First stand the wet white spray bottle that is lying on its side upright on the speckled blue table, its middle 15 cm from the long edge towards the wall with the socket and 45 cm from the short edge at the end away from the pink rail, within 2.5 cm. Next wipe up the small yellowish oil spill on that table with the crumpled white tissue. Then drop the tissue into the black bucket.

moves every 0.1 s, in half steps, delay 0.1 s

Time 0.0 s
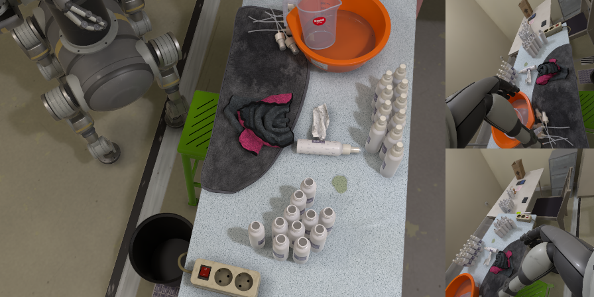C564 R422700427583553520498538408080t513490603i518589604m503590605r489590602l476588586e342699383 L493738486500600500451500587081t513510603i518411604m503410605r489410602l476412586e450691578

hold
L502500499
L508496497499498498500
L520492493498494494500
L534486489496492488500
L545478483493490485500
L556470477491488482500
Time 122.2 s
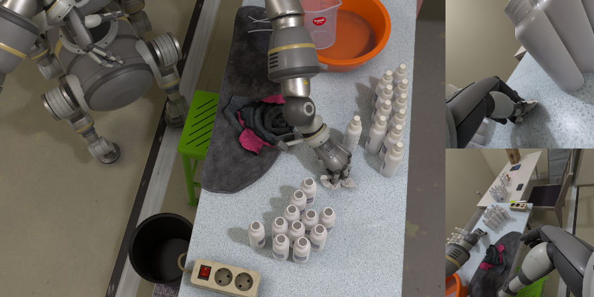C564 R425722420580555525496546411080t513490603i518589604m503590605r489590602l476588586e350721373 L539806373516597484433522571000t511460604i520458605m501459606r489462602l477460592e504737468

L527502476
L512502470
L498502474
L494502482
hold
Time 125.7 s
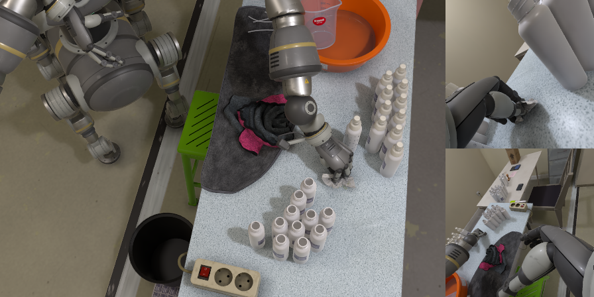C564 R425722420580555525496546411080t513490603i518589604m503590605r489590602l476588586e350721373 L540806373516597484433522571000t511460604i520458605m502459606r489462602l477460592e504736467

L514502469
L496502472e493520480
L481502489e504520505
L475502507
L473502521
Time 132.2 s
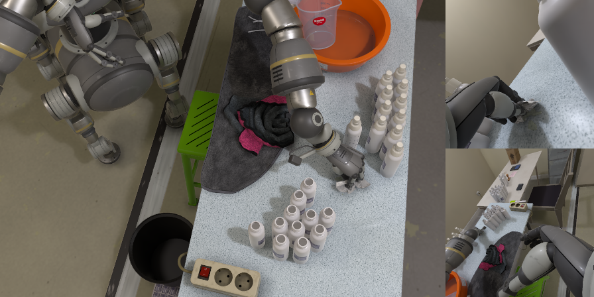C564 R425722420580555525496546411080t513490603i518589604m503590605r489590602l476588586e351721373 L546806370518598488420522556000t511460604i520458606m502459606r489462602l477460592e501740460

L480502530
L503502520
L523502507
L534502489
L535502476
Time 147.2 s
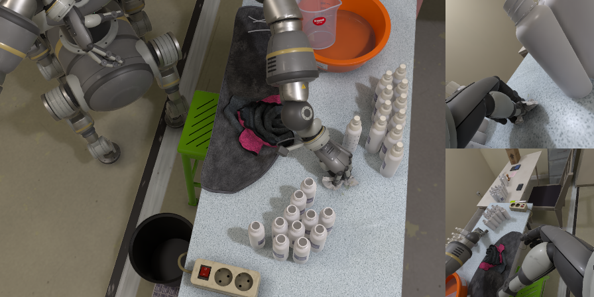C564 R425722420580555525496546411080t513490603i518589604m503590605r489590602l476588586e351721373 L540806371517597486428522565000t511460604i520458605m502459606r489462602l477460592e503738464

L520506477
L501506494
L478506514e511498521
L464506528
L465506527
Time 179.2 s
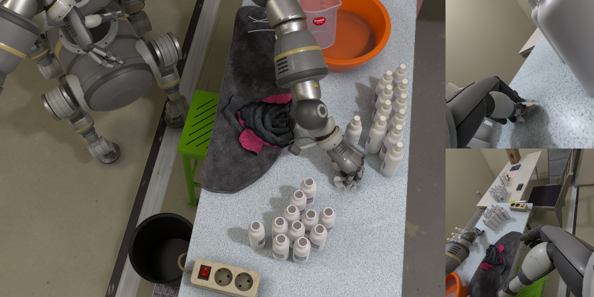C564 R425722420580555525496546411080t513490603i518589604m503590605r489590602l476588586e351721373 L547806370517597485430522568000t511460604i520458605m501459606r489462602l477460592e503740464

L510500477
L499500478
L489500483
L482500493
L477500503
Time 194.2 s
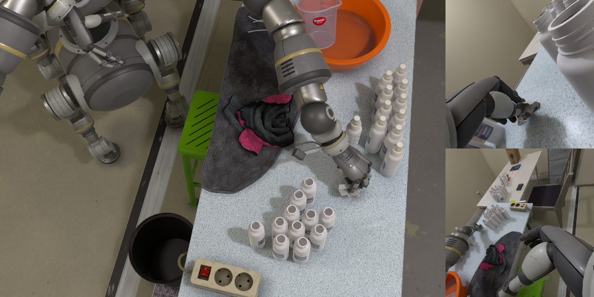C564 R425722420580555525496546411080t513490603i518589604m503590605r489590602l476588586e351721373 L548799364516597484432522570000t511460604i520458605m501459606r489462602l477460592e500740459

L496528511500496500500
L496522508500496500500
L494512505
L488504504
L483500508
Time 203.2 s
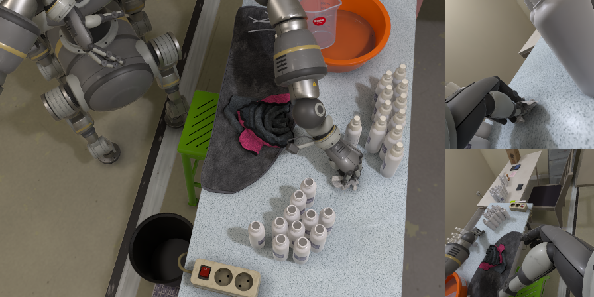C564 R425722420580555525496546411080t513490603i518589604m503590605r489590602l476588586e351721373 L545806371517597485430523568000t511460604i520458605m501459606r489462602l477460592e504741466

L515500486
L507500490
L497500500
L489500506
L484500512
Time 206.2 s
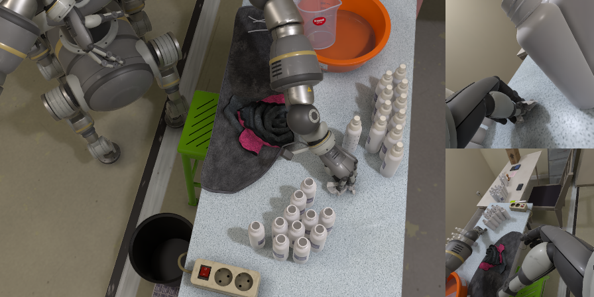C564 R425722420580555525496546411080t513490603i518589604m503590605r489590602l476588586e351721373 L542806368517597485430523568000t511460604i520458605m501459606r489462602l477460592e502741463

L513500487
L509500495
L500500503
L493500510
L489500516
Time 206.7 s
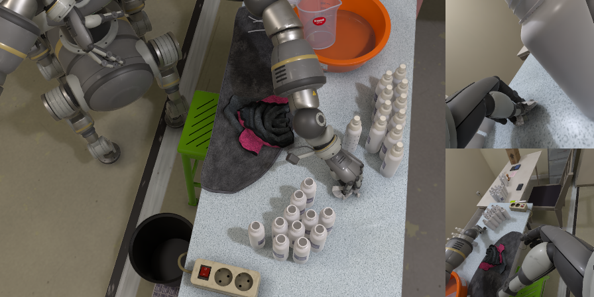C564 R425722420580555525496546411080t513490603i518589604m503590605r489590602l476588586e351721373 L545806365517597485430522568000t511460604i520458605m501459606r489462602l477460592e501742460

L487500520
L491498517
L496498511
L506500501
L514502495
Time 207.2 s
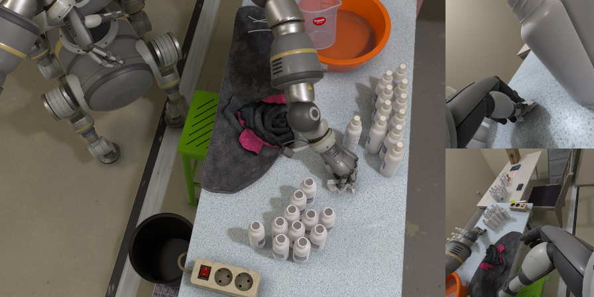C564 R425722420580555525496546411080t513490603i518589604m503590605r489590602l476588586e351721373 L542805369517597485430523568000t511460604i520458605m501459606r489462602l477460592e503740465

L518502491
L520500490
L517498492
L510500497
L504500505
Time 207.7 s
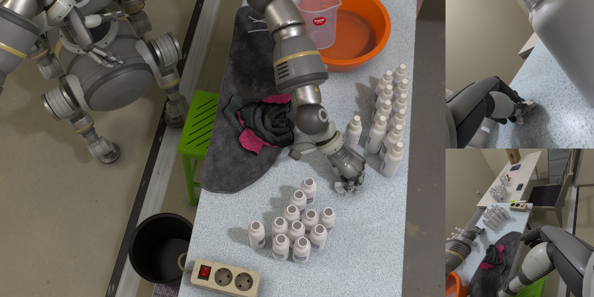C564 R425722420580555525496546411080t513490603i518589604m503590605r489590602l476588586e351721373 L547806367517597485430522568000t511460604i520458605m501459606r489462602l477460592e502742462

L496500511
L489498516
L486500518
L489500516
L493500510
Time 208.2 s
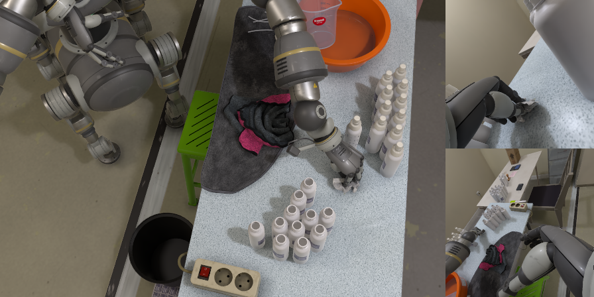C564 R425722420580555525496546411080t513490603i518589604m503590605r489590602l476588586e351721373 L545805370517597485430523568000t511460604i520458605m501459606r489462602l477460592e503740465

L496492505
L500484500
L504476489
L510474480500502500500
L512476470500506500500
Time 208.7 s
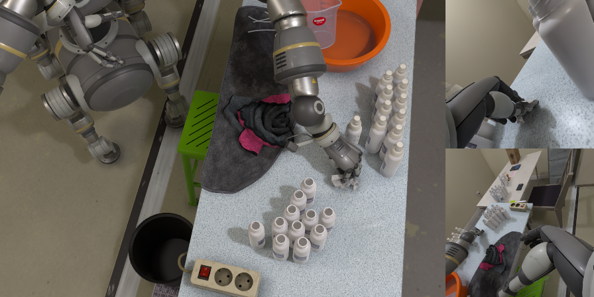C564 R425722420580555525496546411080t513490603i518589604m503590605r489590602l476588586e351721373 L545803372517597485430523568000t511460604i520458605m501459606r489462602l477460592e504738466

L515480463500506500500
L514486466500506500500
L512490473
L507494487500502500500
hold
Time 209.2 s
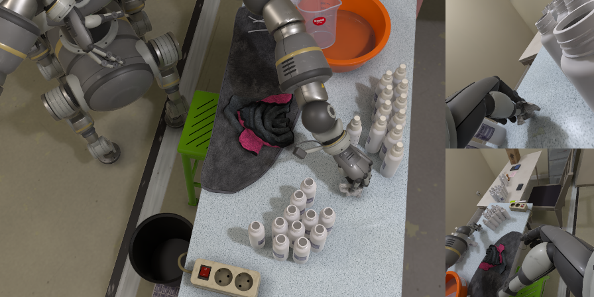C564 R425722420580555525496546411080t513490603i518589604m503590605r489590602l476588586e351721373 L548798363516597484433522571000t511460604i520458605m501459606r489462602l477460592e500740458

L500500500
hold
hold
L500500500
hold
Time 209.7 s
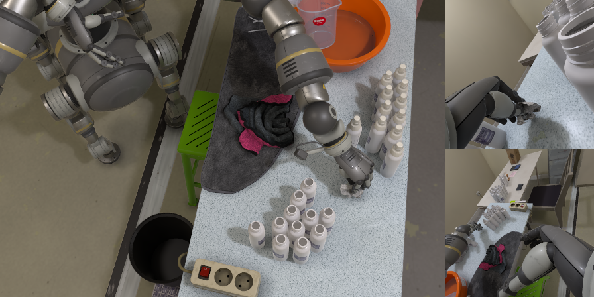C564 R425722420580555525496546411080t513490603i518589604m503590605r489590602l476588586e351721373 L549797362516597484433522571000t511460604i520458605m501459606r489462602l477460592e499740458

hold
hold
hold
hold
hold
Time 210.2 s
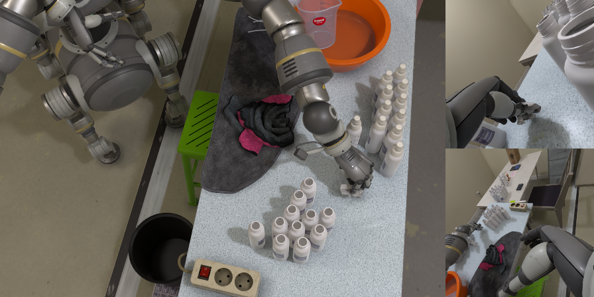C564 R425722420580555525496546411080t513490603i518589604m503590605r489590602l476588586e351721373 L549797362516597484433522571000t511460604i520458605m501459606r489462602l477460592e499740458

L498500501
L496506511500494500500
L494514522500486500500
L492520529500482500500
L489522529500482500500
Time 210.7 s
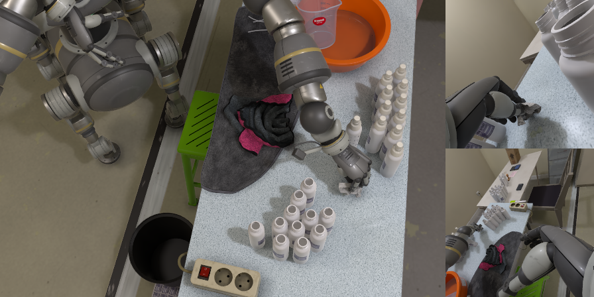C564 R425722420580555525496546411080t513490603i518589604m503590605r489590602l476588586e351721373 L548799365516597485430522568000t511460604i520458605m501459606r489462602l477460592e500739459

L485522524500482500500
L482522516500484500500
L484520512500488500500e504510505
L486516511500490500500
L495510516
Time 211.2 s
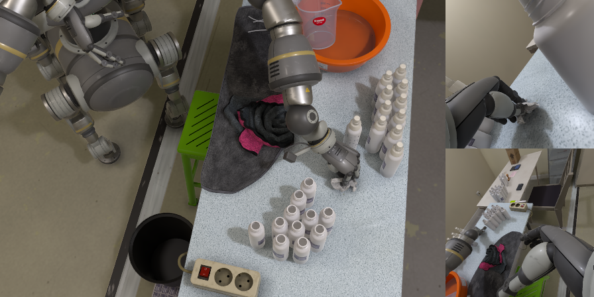C564 R425722420580555525496546411080t513490603i518589604m503590605r489590602l476588586e351721373 L544804370519597487421523557000t511460604i520458605m502459606r489462602l477460592e502739462

L505502519
L519500515
L528500506
L530502492
L525500480
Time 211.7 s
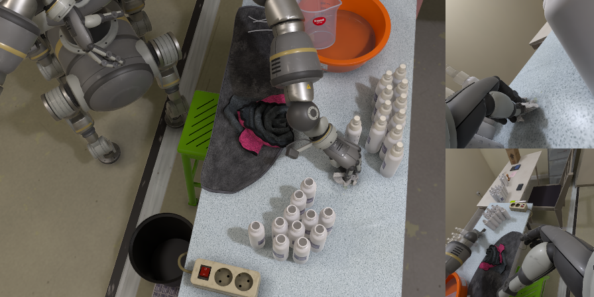C564 R425722420580555525496546411080t513490603i518589604m503590605r489590602l476588586e351721373 L547806374519597488419523554000t511460604i520458606m502459606r489462602l477460592e503740465

L519500475
L508500474
L495500476
L482500483
L474500495
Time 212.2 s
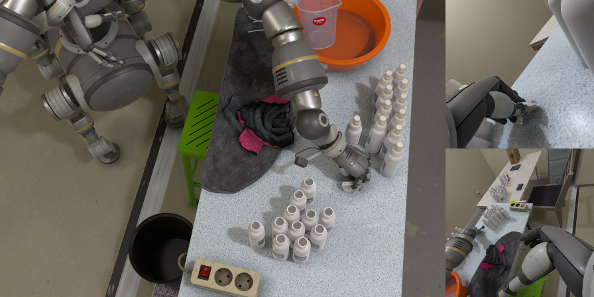C564 R425722420580555525496546411080t513490603i518589604m503590605r489590602l476588586e351721373 L550806368519597488419522555000t511460604i520458605m502459606r489462602l477460592e499742458

L469498506
L473500518
L481500525
L494500528
L505500524
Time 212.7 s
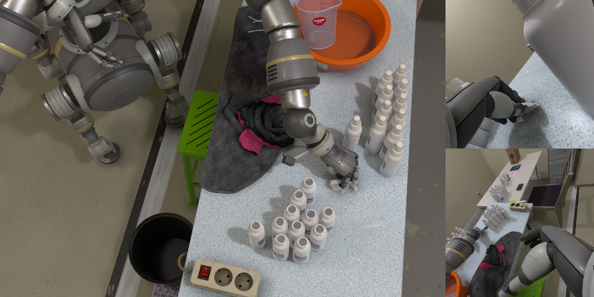C564 R425722420580555525496546411080t513490603i518589604m503590605r489590602l476588586e351721373 L544806370519597488419523554000t511460604i520458605m502459606r489462602l477460592e501740461

L519500515
L528500506
L530500492
L525500480
L518500474
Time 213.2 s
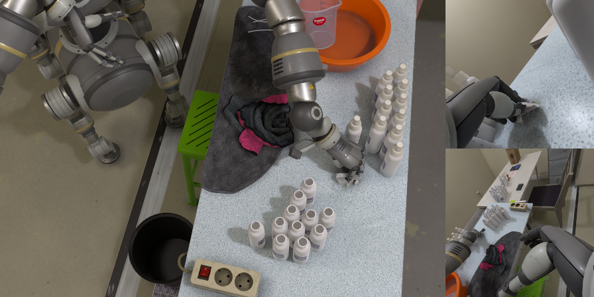C564 R425722420580555525496546411080t513490603i518589604m503590605r489590602l476588586e351721373 L548806373519597488419522554000t511460604i520458605m502459606r489462602l477460592e502740463

L508500474
L493500478
L481500485
L474500495
L470500508
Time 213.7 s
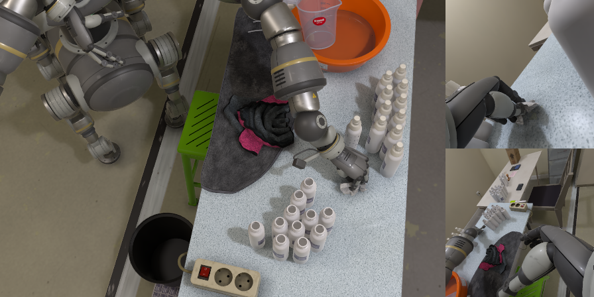C564 R425722420580555525496546411080t513490603i518589604m503590605r489590602l476588586e351721373 L549806367519597488419522554000t511460604i520458606m502459606r489462602l477460592e499742457

L475500520
L481500525
L495500526
L505500524
L519500515
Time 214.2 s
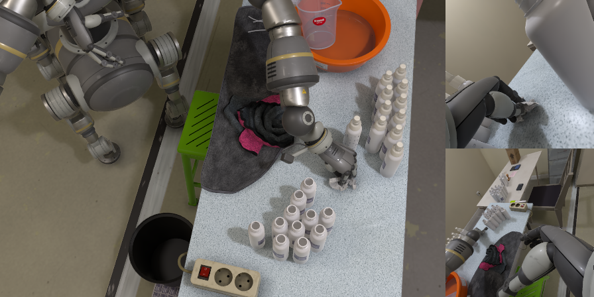C564 R425722420580555525496546411080t513490603i518589604m503590605r489590602l476588586e351721373 L543806372519597488419523554000t511460604i520458605m502459606r489462602l477460592e502739463

L528500504
L530500492
L527500482
L519500475
L506500472
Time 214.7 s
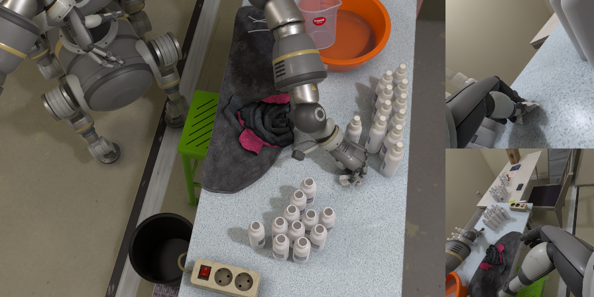C564 R425722420580555525496546411080t513490603i518589604m503590605r489590602l476588586e351721373 L550806372519597488419522554000t511460604i520458605m502459606r489462602l477460592e502740462

L492500476
L481500485
L473500498e505502506
L472500506e512506519
L482500506e508504514
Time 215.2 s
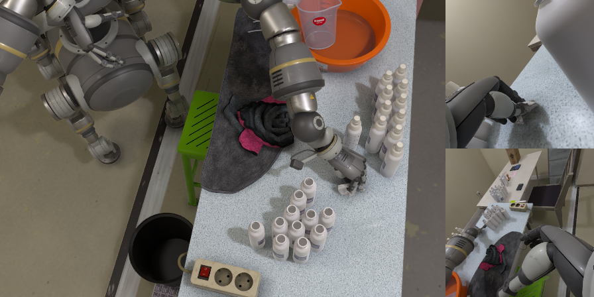C564 R425722420580555525496546411080t513490603i518589604m503590605r489590602l476588586e351721373 L547806367519597488419523555000t511460604i520458606m502459606r489462602l477460592e499742458

hold
hold
hold
L493500513
L485500524
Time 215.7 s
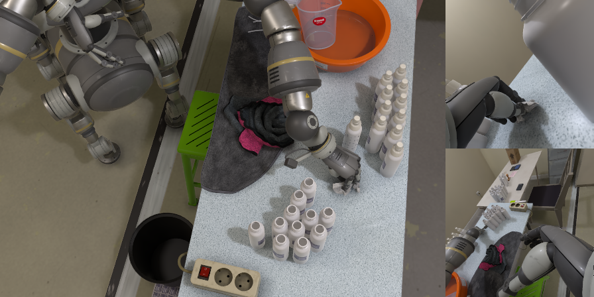C564 R425722420580555525496546411080t513490603i518589604m503590605r489590602l476588586e351721373 L545806368519597488419523554000t511460604i520458605m502459606r489462602l477460592e500742460

L494500528
L507500522
L521500514
L528500504
L530500492
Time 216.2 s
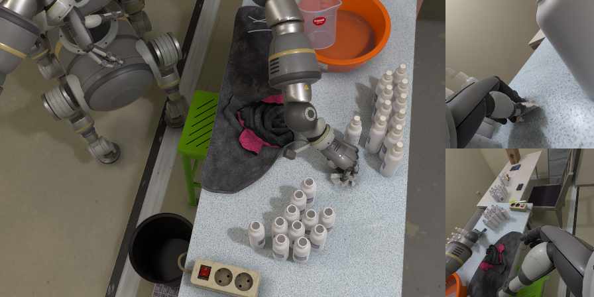C564 R425722420580555525496546411080t513490603i518589604m503590605r489590602l476588586e351721373 L545806374519597488419523555000t511460604i520458605m502459606r489462602l477460592e503741465

L525500480
L515500473
L505500474
L493500478
L482500486
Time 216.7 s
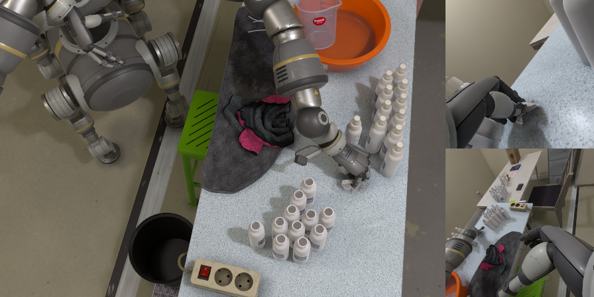C564 R425722420580555525496546411080t513490603i518589604m503590605r489590602l476588586e351721373 L551806369519597488419522554000t511460604i520458605m502459606r489462602l477460592e500743459

L473500498
L470500508
L476500518
L482500526
L492500526
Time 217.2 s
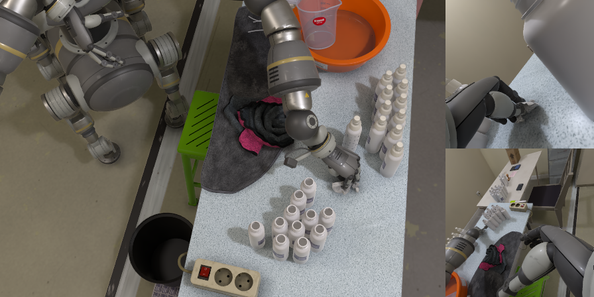C564 R425722420580555525496546411080t513490603i518589604m503590605r489590602l476588586e351721373 L544806369519597488419523554000t511460604i520458605m502459606r489462602l477460592e501741461

L507500522
L521500514
L528500504
L528500491
L525500480
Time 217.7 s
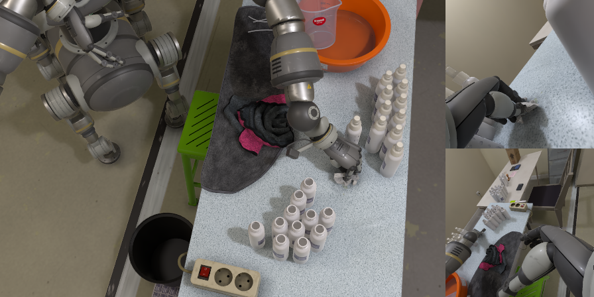C564 R425722420580555525496546411080t513490603i518589604m503590605r489590602l476588586e351721373 L547806374519597488419523554000t511460604i520458605m502459606r489462602l477460592e503740465

L516500475
L508500474
L493500478
L481500485
L473500498
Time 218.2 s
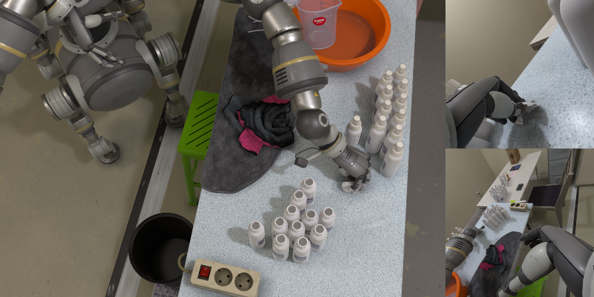C564 R425722420580555525496546411080t513490603i518589604m503590605r489590602l476588586e351721373 L550806368519597488419522554000t511460604i520458605m502459606r489462602l477460592e500743458

L469500509
L475500520
L482500526
L495498526
L507500522
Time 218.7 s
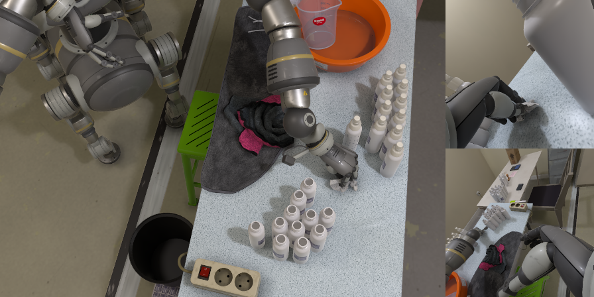C564 R425722420580555525496546411080t513490603i518589604m503590605r489590602l476588586e351721373 L543806371519597488419523554000t511460604i520458605m502459606r489462602l477460592e502740462

L520502513
L528500504
L530500492
L525500480
L518500474
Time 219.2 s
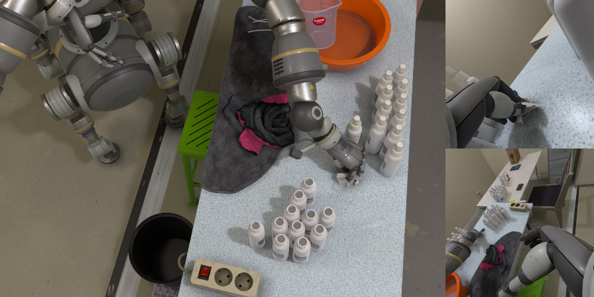C564 R425722420580555525496546411080t513490603i518589604m503590605r489590602l476588586e351721373 L548806373519597488419523554000t511460604i520458605m502459606r489462602l477460592e503741464

L506500472
L491500479
L479500486
L473498498
L470500508
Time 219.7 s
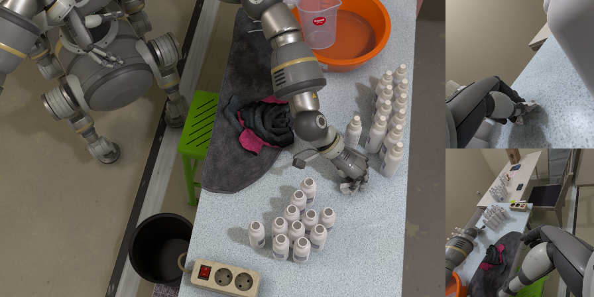C564 R425722420580555525496546411080t513490603i518589604m503590605r489590602l476588586e351721373 L549806367519597488419522554000t511460604i520458605m502459606r489462602l477460592e499742458

L475500520
L482500526e517494532
L497500525
L509502521
L520500513
